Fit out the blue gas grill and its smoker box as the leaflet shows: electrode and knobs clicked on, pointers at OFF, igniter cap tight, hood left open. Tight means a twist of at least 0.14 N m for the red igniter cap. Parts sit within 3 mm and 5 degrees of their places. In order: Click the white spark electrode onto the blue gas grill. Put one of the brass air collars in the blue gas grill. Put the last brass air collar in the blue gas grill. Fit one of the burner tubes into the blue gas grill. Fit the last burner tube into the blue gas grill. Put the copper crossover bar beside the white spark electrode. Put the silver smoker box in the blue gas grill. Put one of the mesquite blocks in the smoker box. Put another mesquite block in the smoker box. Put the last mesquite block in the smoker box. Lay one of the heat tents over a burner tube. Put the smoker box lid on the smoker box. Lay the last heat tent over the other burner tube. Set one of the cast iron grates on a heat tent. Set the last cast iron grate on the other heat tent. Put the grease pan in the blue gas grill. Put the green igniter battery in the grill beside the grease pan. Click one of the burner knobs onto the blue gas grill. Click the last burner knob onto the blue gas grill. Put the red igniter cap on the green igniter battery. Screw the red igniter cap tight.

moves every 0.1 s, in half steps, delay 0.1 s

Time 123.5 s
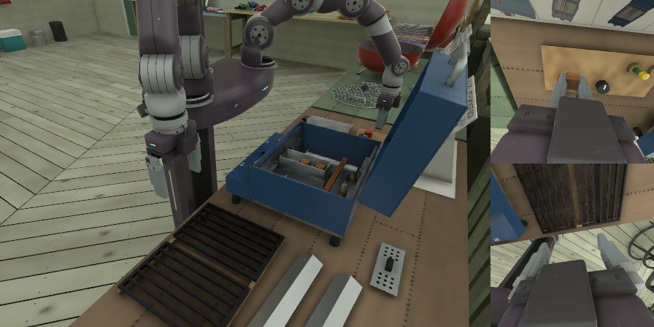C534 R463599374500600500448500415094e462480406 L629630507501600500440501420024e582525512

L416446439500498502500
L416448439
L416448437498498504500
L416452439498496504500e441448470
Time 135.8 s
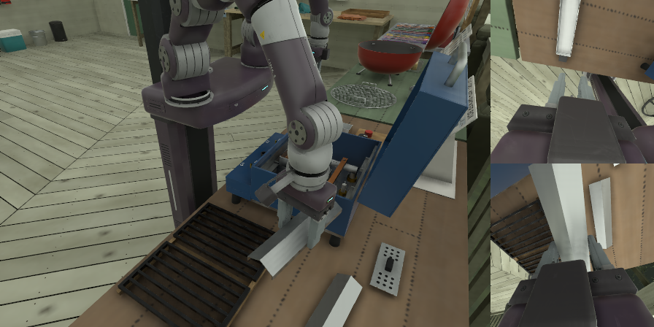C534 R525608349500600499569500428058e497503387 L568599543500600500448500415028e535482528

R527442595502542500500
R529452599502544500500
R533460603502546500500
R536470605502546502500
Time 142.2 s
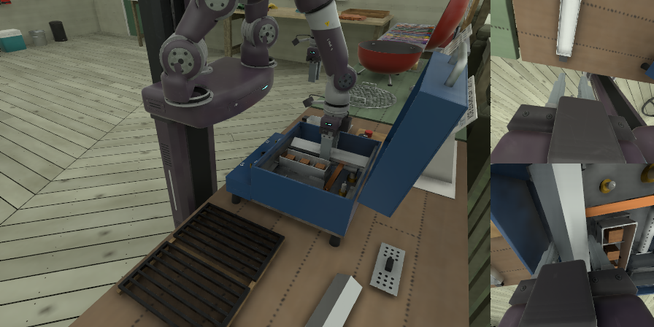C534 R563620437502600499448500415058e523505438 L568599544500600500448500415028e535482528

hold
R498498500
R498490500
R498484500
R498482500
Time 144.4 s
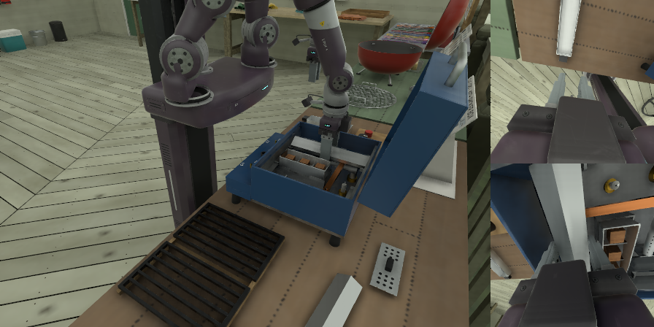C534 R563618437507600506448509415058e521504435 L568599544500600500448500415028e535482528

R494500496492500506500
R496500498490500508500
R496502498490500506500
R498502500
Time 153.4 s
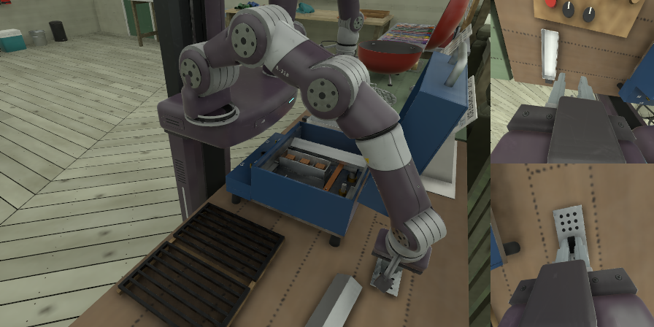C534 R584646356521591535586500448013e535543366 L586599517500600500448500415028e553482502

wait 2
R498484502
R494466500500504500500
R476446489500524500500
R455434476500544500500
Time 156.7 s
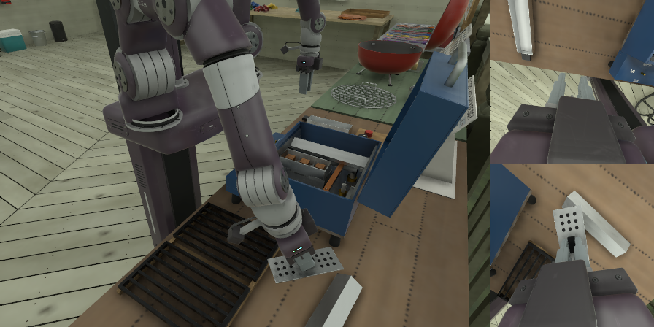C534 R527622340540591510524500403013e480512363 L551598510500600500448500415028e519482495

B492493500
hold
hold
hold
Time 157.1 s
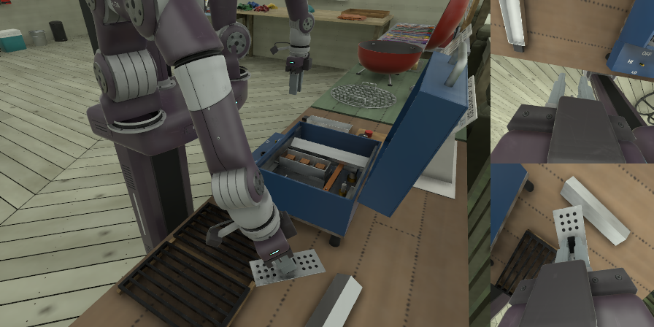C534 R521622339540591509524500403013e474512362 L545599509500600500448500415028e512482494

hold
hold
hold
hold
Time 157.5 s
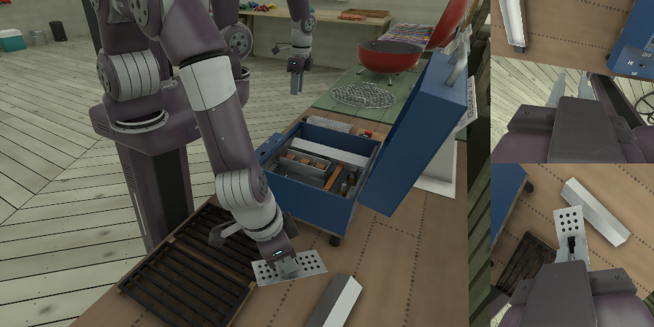C534 R521622339540591509524500403013e474512362 L545599509500600500448500415028e512482494

R500496502
R498480506
R498460514500502500500
R501438528500504502500
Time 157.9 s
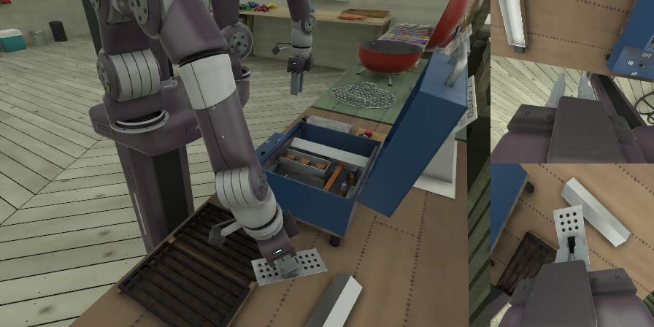C534 R521621339540591509524500403013e473511363 L546599509500600500448500415028e512482494

R507428544500508506500
R512430562500516510500
R516436575500522512500
R519446583500526514500
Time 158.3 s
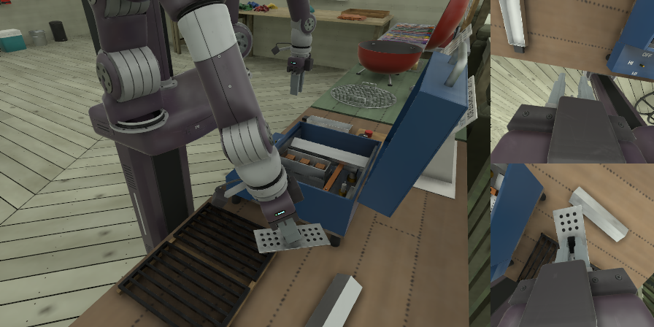C534 R523607348537593505516499401013e472498372 L545599509500600500448500415028e513482494

R523458589502528514500
R527466593502530510500
R529470593502530506500
R531476593500528500500
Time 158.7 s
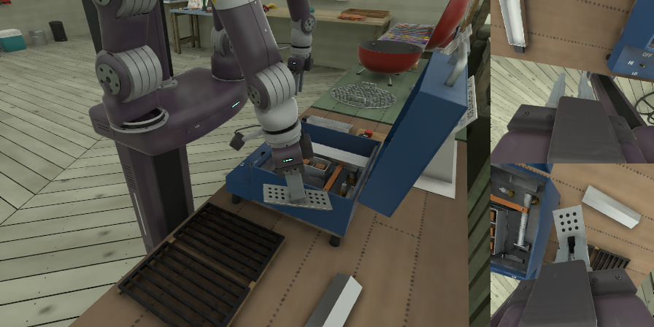C534 R527598367529596498495499400013e476486385 L546599509500600500448500415028e512482494

R533480593500526494500
R533488593500524490500
R533494595498524490500
R529502597498524490500
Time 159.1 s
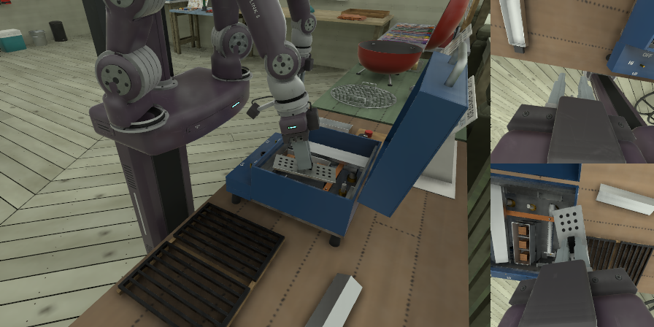C534 R535594386530595491475499403013e478482397 L546599509500600500448500415028e512482494

R527510597498524490500
R527520597498522492500
R525528593498522494500
R519536585498518496500
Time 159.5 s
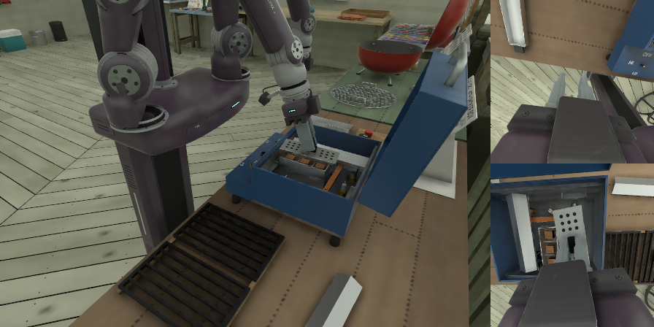C534 R541596407534593483458499409013e479489410 L545599509500600500448500415028e512482494

R513542576500514496500
R506544552500508496500
R499542526500504498500
R498534510
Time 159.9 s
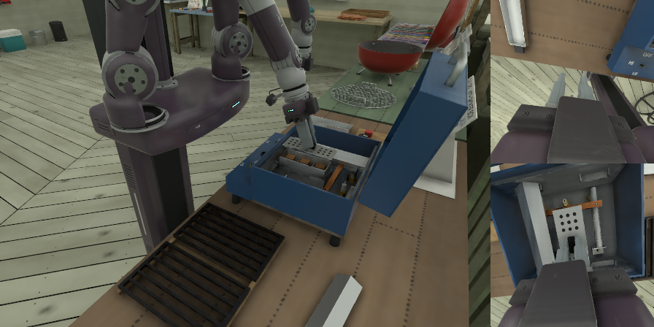C534 R545604423534591478448499415013e484499420 L546599509500600500448500415028e512482494

R498524502
R498514500
hold
hold
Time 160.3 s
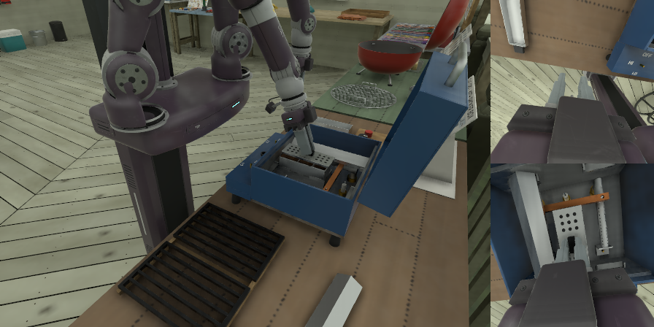C534 R545610424534591478447500415013e486503422 L546599509500600500448500415028e512482494

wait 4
R498498498
hold
hold
R498500500504500492500
R498502500508502486500
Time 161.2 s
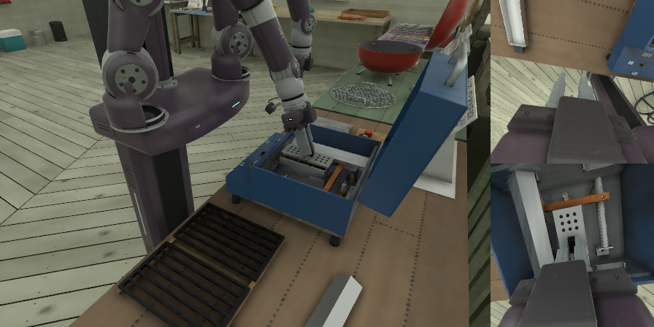C534 R545610424535591479447500415013e486503422 L546599509500600500448500415028e512482494

R498502500511502484500
R498502502510502486500
R498502502506500492500
R496504500
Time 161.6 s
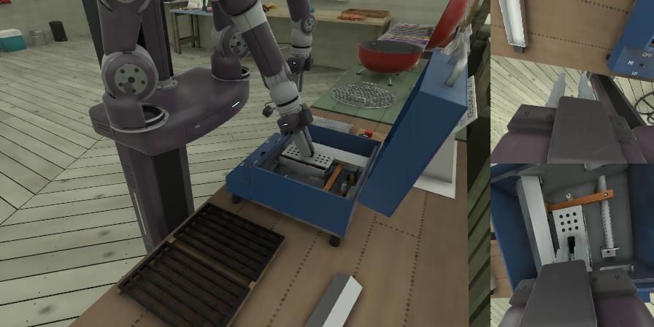C534 R545611425544589485447512416013e481505419 L545599509500600500448500415028e512482494

R498504500
R498504500
R496502500
R494498500
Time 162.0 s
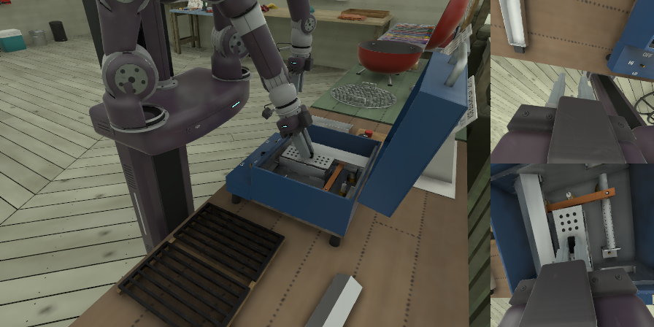C534 R545613425544589485447512416013e481506419 L546599509500600500448500415028e512482494

R494498500502500500500
R496500500502500502500
R500502500504500504500
R500502500504500506500
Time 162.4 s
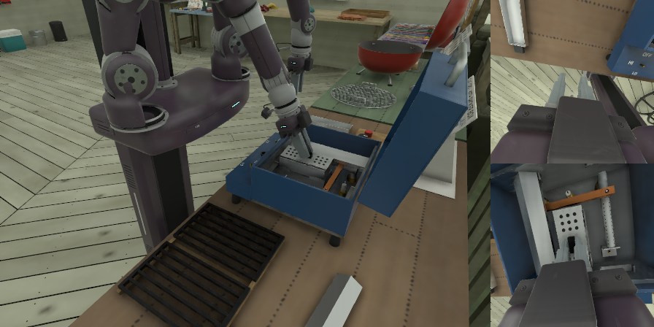C534 R544613425543589486447512416013e480506419 L545599509500600500448500415028e512482494

R498504496
R496504492
R496504494498498504500
R496506496494500508500
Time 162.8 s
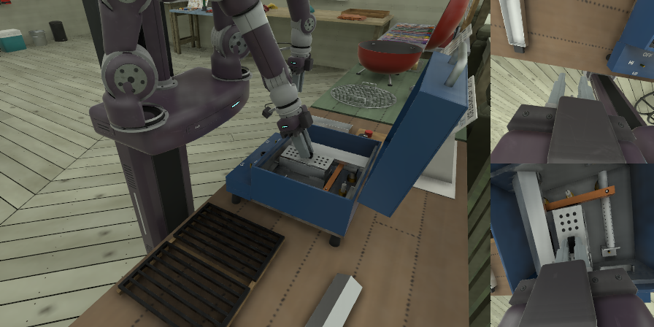C534 R544613424542590487447512416013e482505419 L545599509500600500448500415028e513482494

R498506498490500510500
R498506500490500510500
R498506500494500506500
R496508500
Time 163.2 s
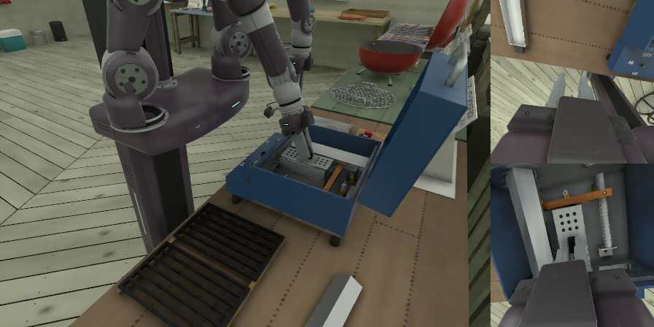C534 R545613425537591479447502415013e485505422 L546599509500600500448500415028e512482494

R496508500
hold
R498506500
hold
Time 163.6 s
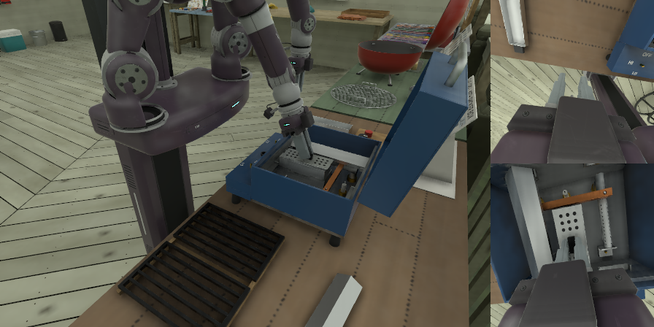C534 R544614425537590479447502415013e486506422 L545599509500600500448500415028e512482494

hold
R498498498
R496492498
R498488498
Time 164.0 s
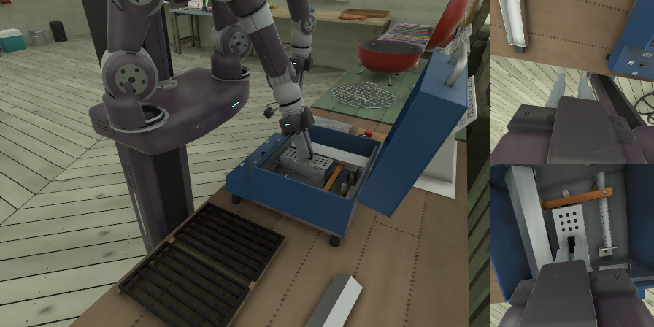C534 R544614425536591479447502415013e486506422 L546599509500600500448500415028e513482494

R498484498
hold
R498496500
hold
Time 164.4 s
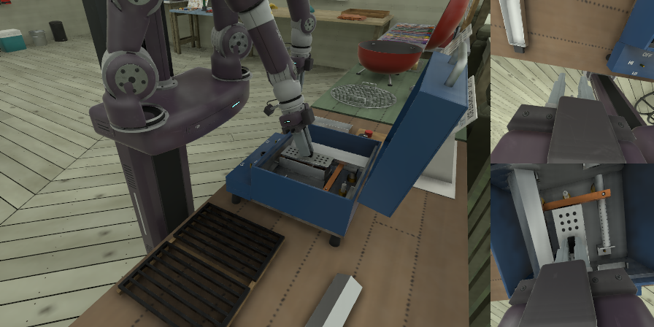C534 R544612425536591480447502415013e485504421 L545599509500600500448500415028e512482494

hold
hold
R498502500502500504500
R498504504504500508500
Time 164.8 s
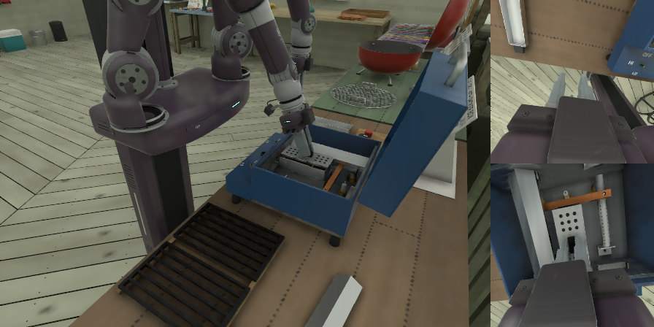C534 R544612425536591480447502415013e485504422 L546599509500600500448500415028e512482494

R500502504504500506500
hold
hold
hold
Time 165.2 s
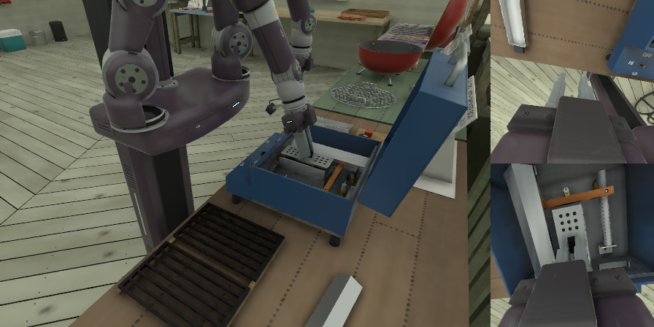C534 R545612425532593481447501415013e487503422 L546599509500600500448500415028e512482494

hold
hold
R498500496
R496500494
hold
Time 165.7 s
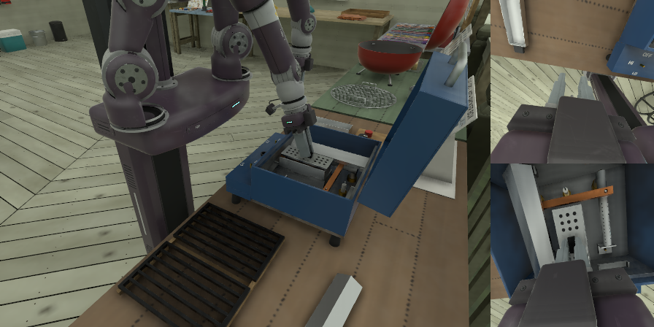C534 R544613425532593481447501415013e487504422 L546599509500600500448500415028e512482494

hold
hold
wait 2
R498496500502500494500
R498492502506500490500
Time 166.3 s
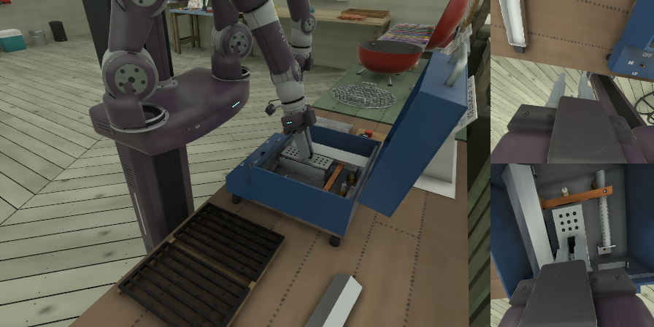C534 R544613425533593481447502415013e487504421 L546599509500600500448500415028e512482494

R496490502508500488500
R496492502506500488500
R496498502504500492500
R498502500
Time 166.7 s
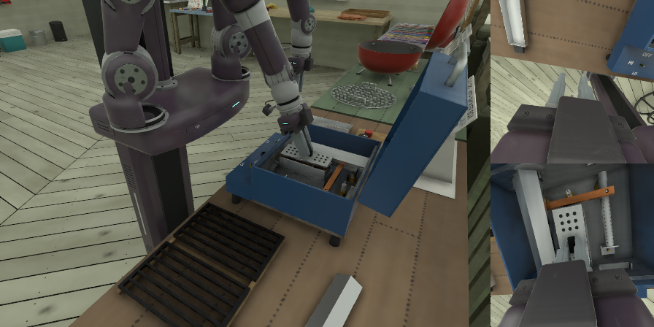C534 R544611425541590486448511416013e483504419 L545599509500600500448500415028e512482494

R500504500
R498504500
R494502500
R492500502
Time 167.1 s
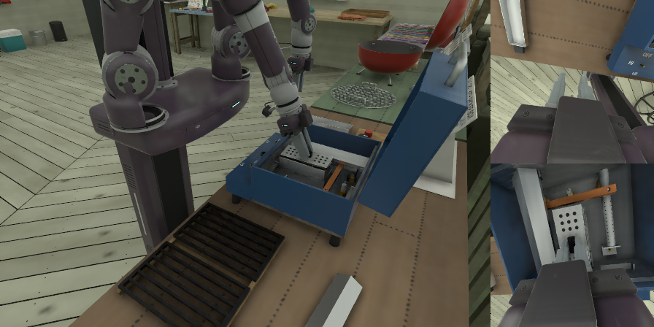C534 R544613426541590487448511416013e482505419 L546599509500600500448500415028e512482494

R494498502
R496500500502500502500
R498502500504500506500
R500502498504500506500
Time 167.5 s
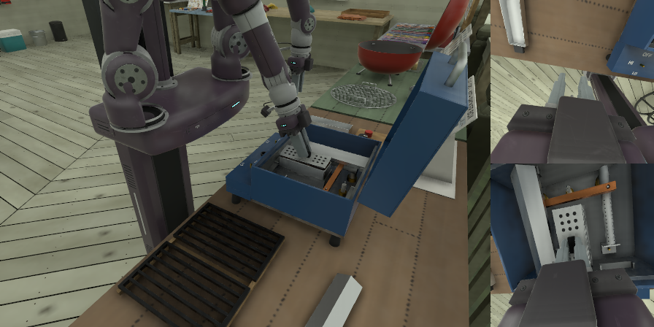C534 R543613426540591487448511416013e482505419 L546599509500600500448500415028e512482494

R498500494
R496498492
R496498494496500502500
R498500498492500506500
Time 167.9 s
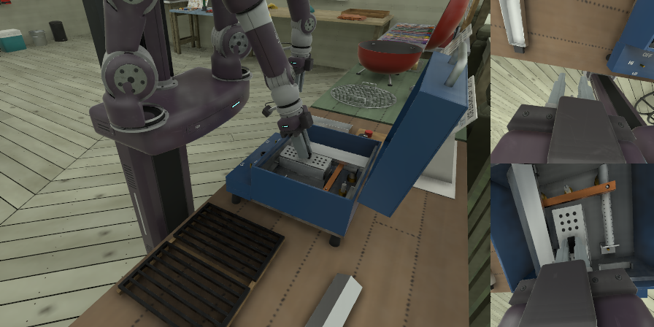C534 R543613425538592488447511416013e484504419 L546599509500600500448500415028e512482494

R500502502488500508500
R500502502488500508500
R498502500
R498502500
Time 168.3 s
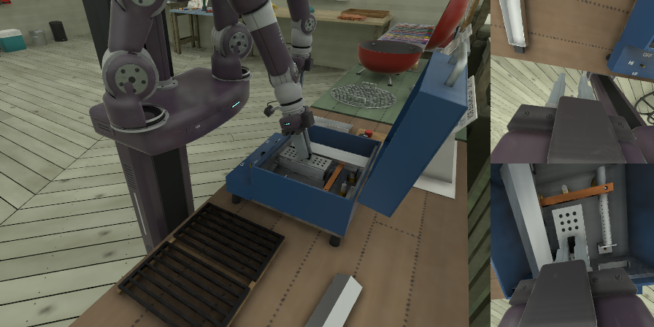C534 R544614425532593481447501415013e487504422 L546599509500600500448500415028e512482494

R498502500
R498502500500500500500
hold
hold
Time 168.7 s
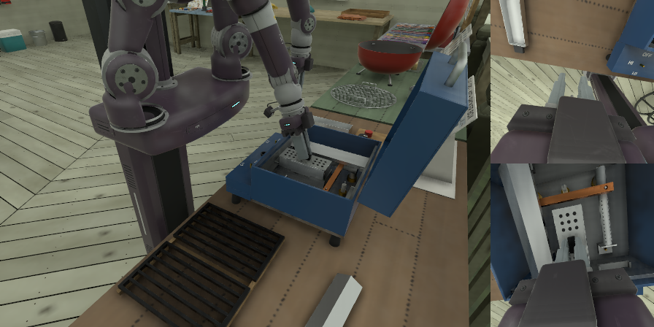C534 R544615425533592480447501415013e487505422 L545599509500600500448500415028e512482494

hold
R498500500500500502513
hold
hold
hold
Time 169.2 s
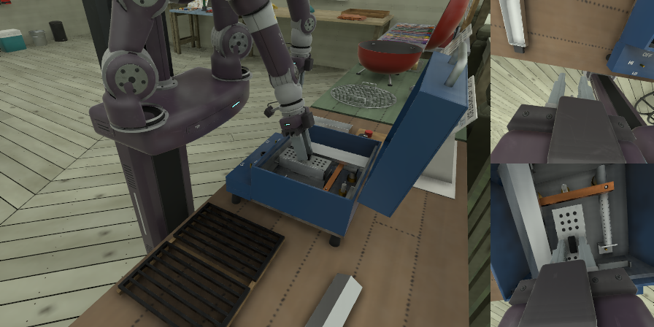C534 R544615426532593480447501415026e488505423 L546599509500600500448500415028e512482494

hold
hold
R498480498500500500514
R498460494500498500500
R499458466502486502500
